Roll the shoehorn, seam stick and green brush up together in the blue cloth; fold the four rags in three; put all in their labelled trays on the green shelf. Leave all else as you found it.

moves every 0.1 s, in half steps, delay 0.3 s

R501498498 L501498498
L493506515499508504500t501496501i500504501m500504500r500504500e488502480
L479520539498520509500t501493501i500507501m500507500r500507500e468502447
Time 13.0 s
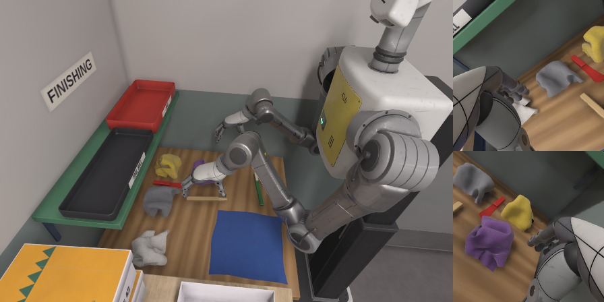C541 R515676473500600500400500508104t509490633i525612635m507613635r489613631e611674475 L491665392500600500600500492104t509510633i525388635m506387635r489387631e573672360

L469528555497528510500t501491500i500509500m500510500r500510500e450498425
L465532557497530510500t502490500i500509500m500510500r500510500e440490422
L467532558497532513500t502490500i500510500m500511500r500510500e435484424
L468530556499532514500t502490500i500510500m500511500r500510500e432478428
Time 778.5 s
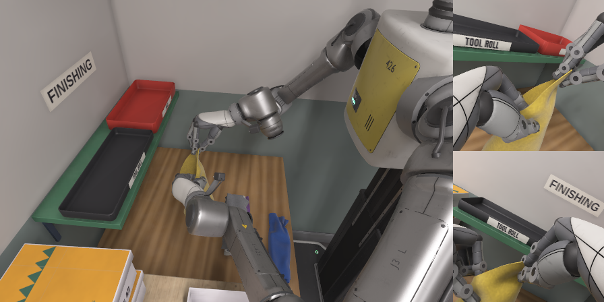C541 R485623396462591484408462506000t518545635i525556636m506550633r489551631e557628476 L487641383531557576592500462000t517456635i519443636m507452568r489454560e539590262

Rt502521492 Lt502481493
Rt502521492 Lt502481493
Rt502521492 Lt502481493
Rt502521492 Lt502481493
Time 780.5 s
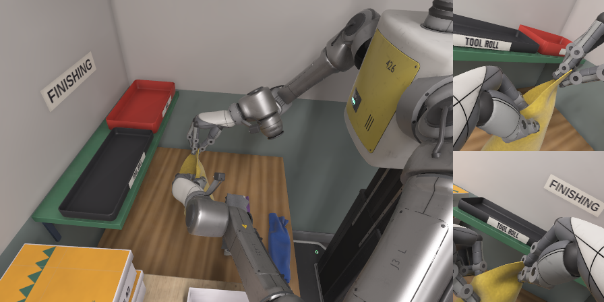C541 R485623396462591484408462506000t518545635i525556636m506550633r489551631e557628476 L487641383531557576592500462000t517456635i519443636m507452568r489454560e539590262

Rt502521492 Lm500500506r500501504
Rt502521492 L500500503t500502500i499498500m500499502
Rt502521492 L502504501500498500500
Rt502521492 L502510501501496498500t500499500
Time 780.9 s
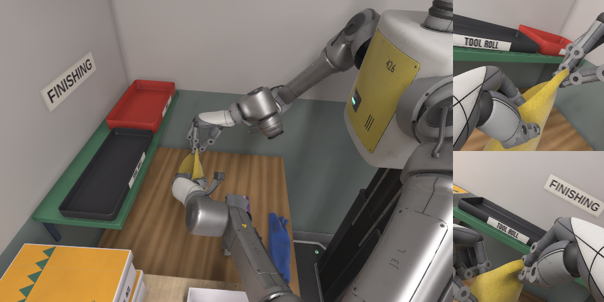C541 R485623396462591484408462506000t518545635i525556636m506550633r489551631e557628476 L487641383531557576592500462000t517461634i518439635m507454576r489455568e539590262

Rt502521492 L503516500503494500500
Rt502521492 L501518498502494501500e511524506
Rt502521492 L501524498500494500500
Rt502521492 L500524500501494498500
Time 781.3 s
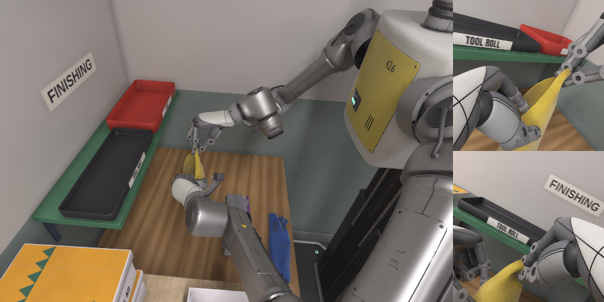C541 R485623396462591484408462506000t518545635i525556636m506550633r489551631e557628476 L487641383531557576593500463004t516464634i517435635m507453580r489457571e539592262

Rt502521492 L501526498503496500500
Rt502521492 L501524498503496500500
Rt502521492 L501522498503494500500
Rt502521492 L501522498
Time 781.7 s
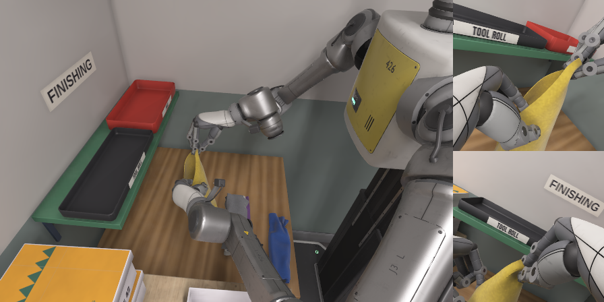C541 R485623396462591484408462506000t518545635i525556636m506550633r489551631e557628476 L486646383528556578594500467003t516463634i517435635m507453580r489457571e542597263

Rt502521492 L501522496500496500500
Rt502521492 L501522496500494500500
Rt502521492 L501522496502494501500
Rt502521492 L501524496503494500500
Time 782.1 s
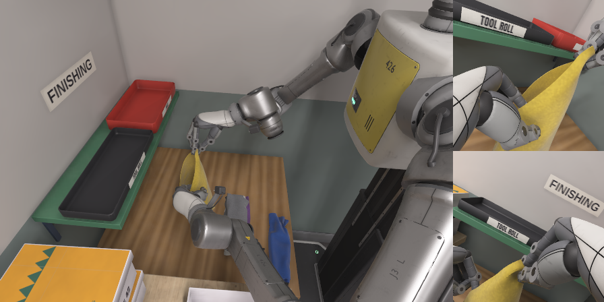C541 R485623396462591484408462506000t518545635i525556636m506550633r489551631e557628476 L486651382525554580595500470003t516463634i517435635m507453580r489457571e546603264

Rt502521492 L502524497
Rt502521492 L501518496500496500500
Rt502521492 L501508498
Rt502521492 L502502501500498500500
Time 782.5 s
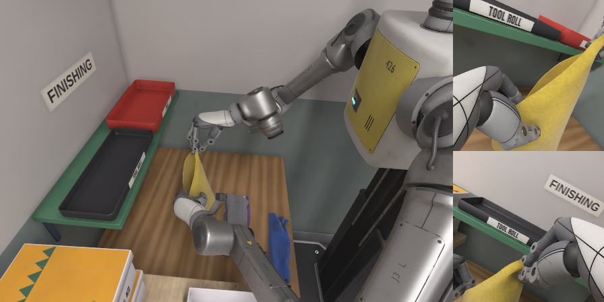C541 R485623396462591484408462506000t518545635i525556636m506550633r489551631e557628476 L485657381522554581596500473003t516463634i517435635m507453580r489457571e550608266

Rt502521492 L503498502
Rt502521492
Rt502521492
Rt502521492
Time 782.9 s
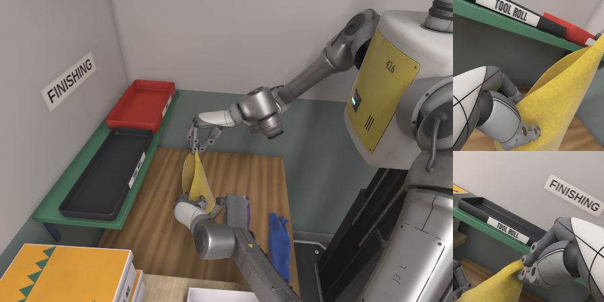C541 R485623396462591484408462506000t518545635i525556636m506550633r489551631e557628476 L485660380521553582597500475003t516463634i517435635m507453580r489457571e552610266

Rt502521492
Rt502521492
Rt502521492
Rt502521492
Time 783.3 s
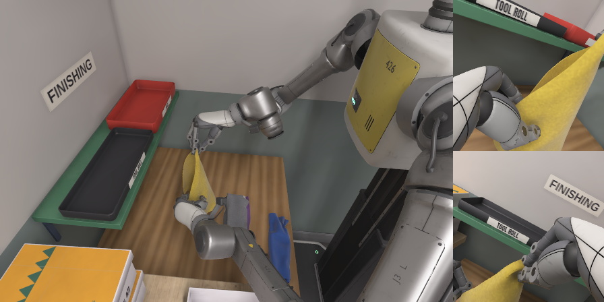C541 R485623396462591484408462506000t518545635i525556636m506550633r489551631e557628476 L485659380521553582597500475003t516463634i517435635m507453580r489457571e552610266

Rt502521492
Rt502521492
Rt502521492
Rt502521492
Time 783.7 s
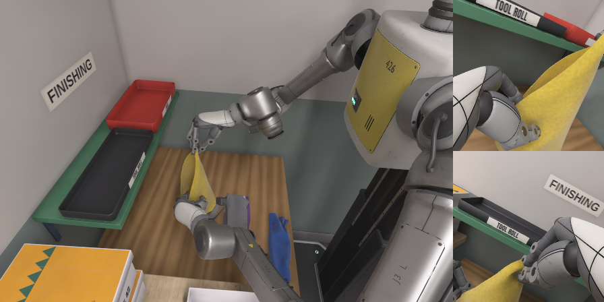C541 R485623396462591484408462506000t518545635i525556636m506550633r489551631e557628476 L485659380521553582597500475003t516463634i517435635m507453580r489457571e552610266

Rt502521492
Rt502521492
Rt502521492
Rt502521492
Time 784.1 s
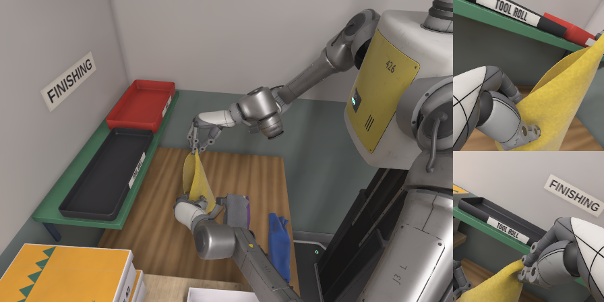C541 R485623396462591484408462506000t518545635i525556636m506550633r489551631e557628476 L485659380521553582597500475003t516463634i517435635m507453580r489457571e552610266

Rt502521492
Rt502521492
Rt502521492
Rt502521492
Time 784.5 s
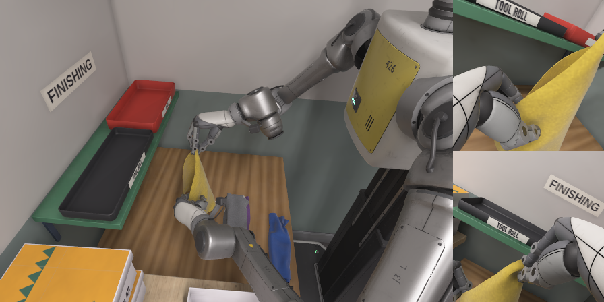C541 R485623396462591484408462506000t518545635i525556636m506550633r489551631e557628476 L485659380521553582597500475003t516463634i517435635m507453580r489457571e552610266

Rt502521492
Rt502521492
Rt502521492
Rt502521492 L501500498499500502500
Rt502521492 L503504492496498502500
Rt502521492 L504508488493496502500
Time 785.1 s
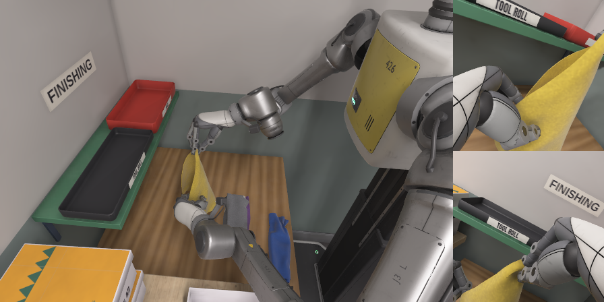C541 R485623396462591484408462506000t518545635i525556636m506550633r489551631e557628476 L485659380521553582597500475003t516463634i517435635m507453580r489457571e552610266

Rt502521492 L503508487492494501500
Rt502521492 L503508487492494501500
Rt502521492 L504508488492496501500
Rt502521492 L504508488493496502500
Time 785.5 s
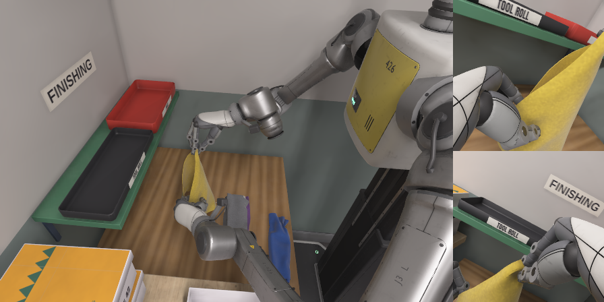C541 R485623396462591484408462506000t518545635i525556636m506550633r489551631e557628476 L485661379519555581597500477003t516463634i517435635m507453580r489457571e554611266

Rt502521492 L501508488493494502500
Rt502521492 L501508488493494502500
Rt502521492 L504508488492496501500
Rt502521492 L503506492493496502500
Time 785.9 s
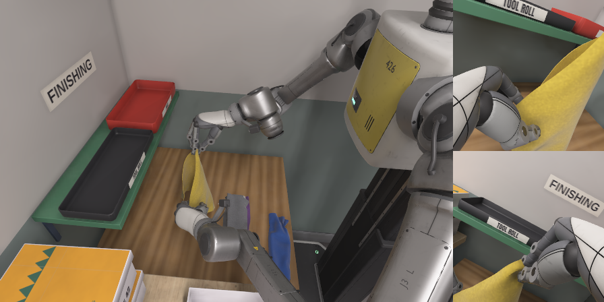C541 R485623396462591484408462506000t518545635i525556636m506550633r489551631e557628476 L485663376517560579598499480003t516463634i517435635m507453580r489457571e556612265

Rt502521492 L502502497
Rt502521492 L503498502500500500500
Rt502521492 L503498502
Rt502521492
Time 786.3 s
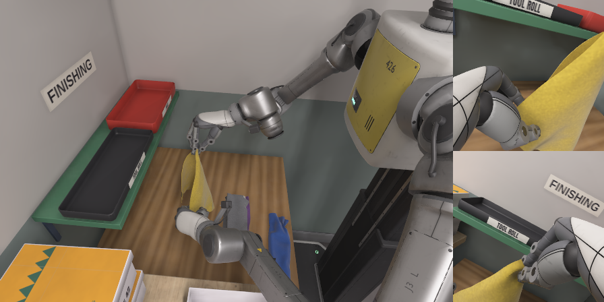C541 R485623396462591484408462506000t518545635i525556636m506550633r489551631e557628476 L485665373513564576599500484003t516463634i517435635m507453580r489457571e559613265

Rt502521492
Rt502521492
Rt502521492
Rt502521492
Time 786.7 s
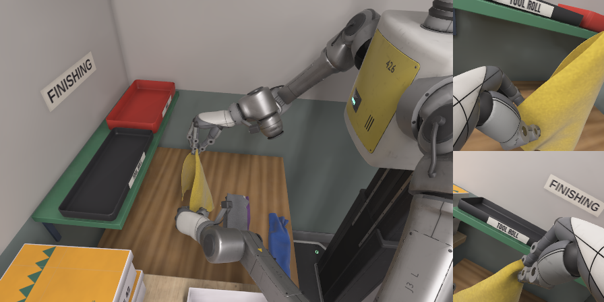C541 R485623396462591484408462506000t518545635i525556636m506550633r489551631e557628476 L485665373513564576599500484003t516463634i517435635m507453580r489457571e559613265

Rt502521492
Rt502521492
Rt502521492 L502500501
Rt502521492 L502510497497498500500
Rt502521492 L503520492494498501500
Rt502521492 L502524491493496502500
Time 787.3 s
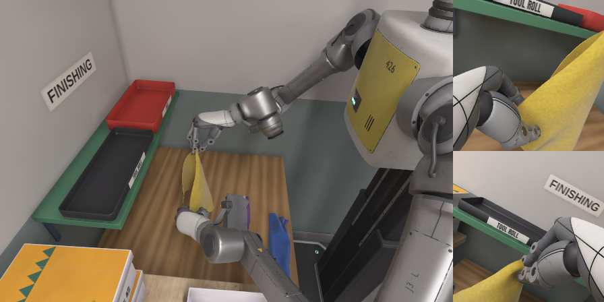C541 R485623396462591484408462506000t518545635i525556636m506550633r489551631e557628476 L485665373513564576599500484003t516463634i517435635m507453580r489457571e559613265

Rt502521492 L502524491492496501500
Rt502521492 L503520492492496501500
Rt502521492 L502514494493496502500
Rt502521492 L501508498493496502500
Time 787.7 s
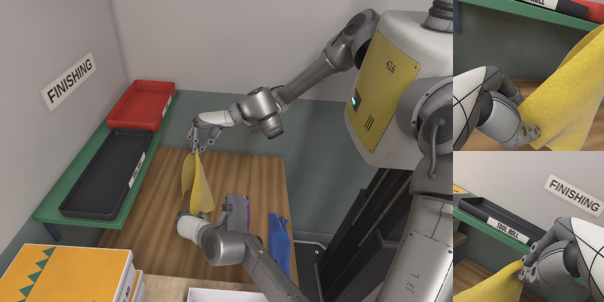C541 R485623396462591484408462506000t518545635i525556636m506550633r489551631e557628476 L485670371511567573599500486003t516463634i517435635m507453580r489457571e561615266

Rt502521492 L503504500493496502500
Rt502521492 L502500501494498501500
Rt502521492
Rt502521492 L502498501
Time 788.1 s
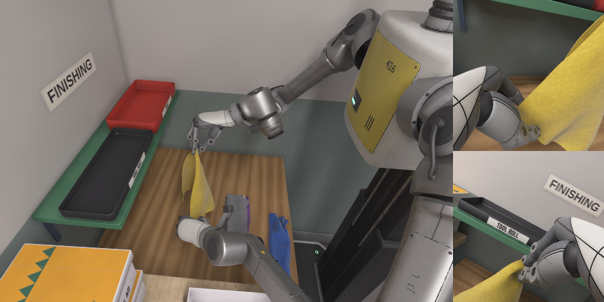C541 R485623396462591484408462506000t518545635i525556636m506550633r489551631e557628476 L485673370508571570599500488003t516463634i517435635m507453580r489457571e563617267

Rt502521492 Lt500499500
Rt502521492 Lt501496500i501504500
Rt502521492
Rt502521492 Lt501496500i501504500
Rt502521492 Lt501496500i500504500
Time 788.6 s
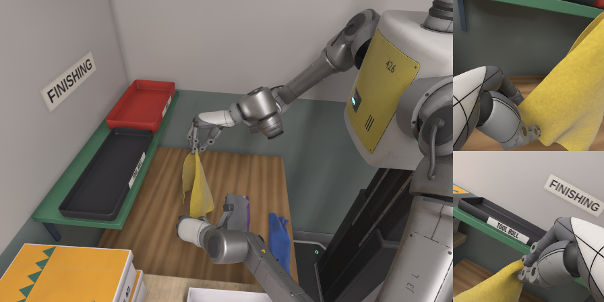C541 R485623396462591484408462506000t518545635i525556636m506550633r489551631e557628476 L485673370508572569599500489003t516463634i517435635m507453580r489457571e563618267

Rt502521492 Li500504500
Rt502521492 Lt501496500i500504500
Rt502521492 Lt501496500i501505500
Rt502521492 Lt501494500i501505499
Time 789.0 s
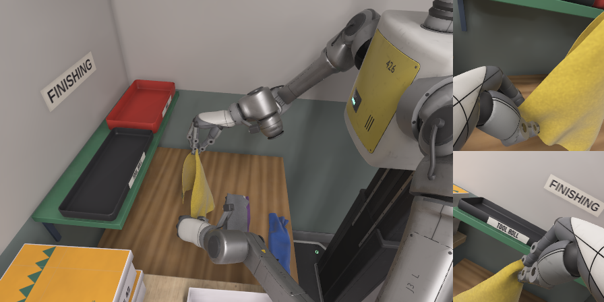C541 R485623396462591484408462506000t518545635i525556636m506550633r489551631e557628476 L485673369508572569599500489000t517458634i518440635m507453580r489457571e563618267

Rt502521492 Lt501493499i501507498
Rt502521492 Li501505498
Rt502521492 Lt502488496i502513496m500500498r500500498
Rt502521492 Lt502482493i503519493m500500496r500500497
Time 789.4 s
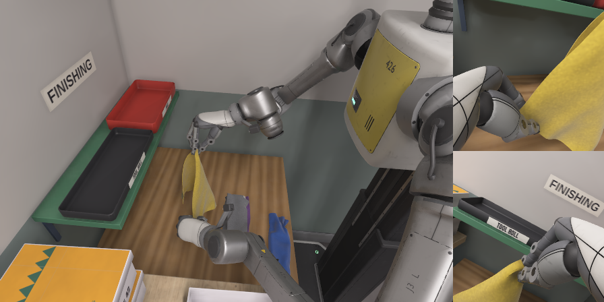C541 R485623396462591484408462506000t518545635i525556636m506550633r489551631e557628476 L485673369508572569599500489000t517458636i518442636m507453580r489457571e563618267

Rt502521492 Lt502479492i503521492r500500497
Rt502521492 Lt503478492m500500497r500500497
Rt502521492 Lt503478492m500500497r500500497
Rt502521492 Lt503479492i500520492m500500497r500500497
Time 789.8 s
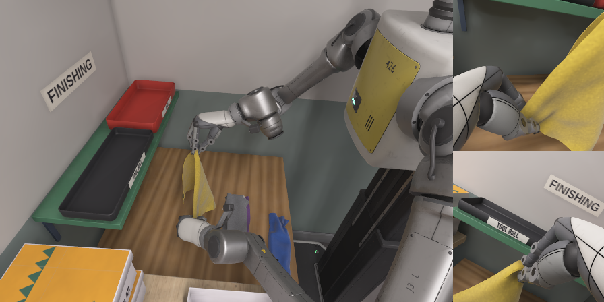C541 R485623396462591484408462506000t518545635i525556636m506550633r489551631e557628476 L485673369508572569599500489000t517457636i518442636m507453579r489457570e563618267

Rt502521492 Lt502479492m500500497r500500497
Rt502521492 Lt503479492m500500497r500499497
Rt502521492 Lt503477492i504519492m500500497r500499497
Rt502521492 Lt503477492m500500497
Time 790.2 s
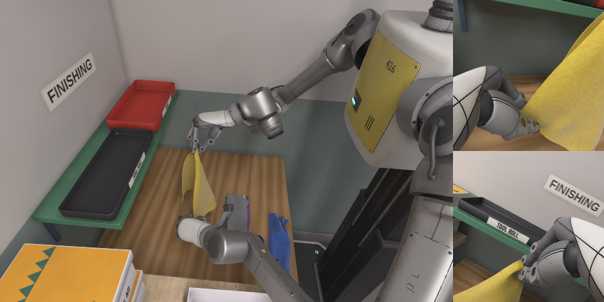C541 R485623396462591484408462506000t518545635i525556636m506550633r489551631e557628476 L485673369508572569599500489000t517457635i522443636m507453574r489456566e563618267

Rt502521492 Lt503477492m500499497r500499498
Rt502521492 Lt503478492
Rt502521492 Lt503478492r500499499
Rt502521492 Lt503478492r500499499
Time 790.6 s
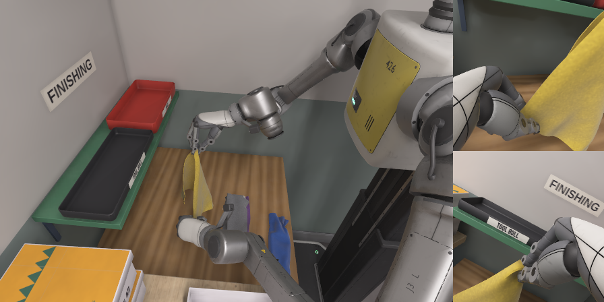C541 R485623396462591484408462506000t518545635i525556636m506550633r489551631e557628476 L485673369508572569599500489000t517457636i518443636m507453570r489455562e563618267

Rt502521492 Lt503478492
Rt502521492 Lt503478492
Rt502521492 Lt503478492
Rt502521492 Lt503478492
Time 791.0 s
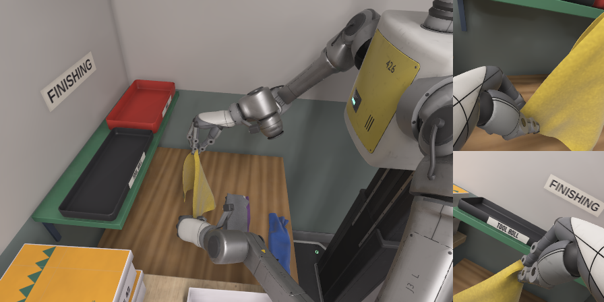C541 R485623396462591484408462506000t518545635i525556636m506550633r489551631e557628476 L485673369508572569599500489000t517457636i518443636m507452568r489454560e563618267

Rt502521492 Lt503478492
Rt502521492 Lt503478492
Rt502521492 Lt503478492
Rt502521492 Lt503478492
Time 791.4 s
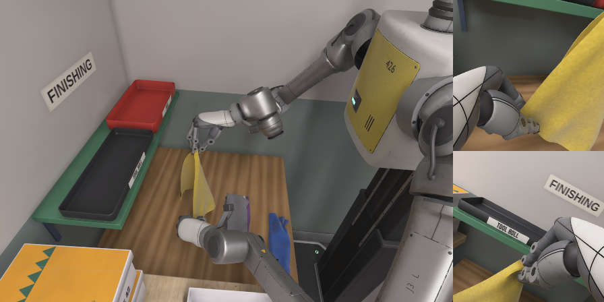C541 R485623396462591484408462506000t518545635i525556636m506550633r489551631e557628476 L485673369508572569599500489000t517457636i518443636m507452568r489454560e563618267

Rt502521492 Lt503478492
Rt502521492 Lt503478492
Rt502521492 Lt503478492
Rt502521492 Lt503478492
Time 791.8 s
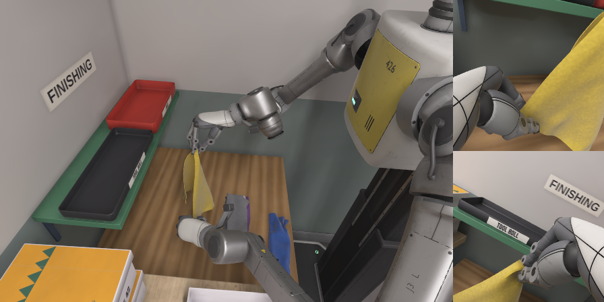C541 R485623396462591484408462506000t518545635i525556636m506550633r489551631e557628476 L485673369508572569599500489000t517457636i518443636m507452568r489454560e563618267

Rt502521492 Lt503478492
Rt502521492 Lt503478492
Rt502521492 Lt503478492
Rt502521492 Lt503478492
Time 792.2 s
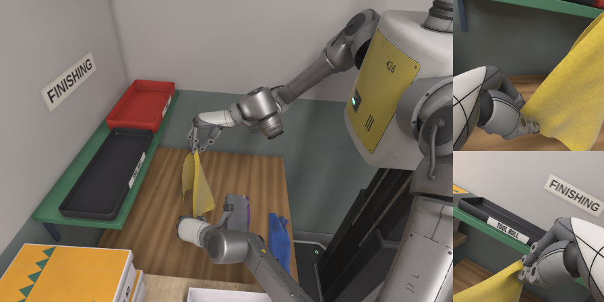C541 R485623396462591484408462506000t518545635i525556636m506550633r489551631e557628476 L485673369508572569599500489000t517457636i518443636m507452568r489454560e563618267

Rt502521492 Lt503478492
Rt502521492 Lt503478492
Rt502521492 Lt503478492
Rt502521492 Lt503478492
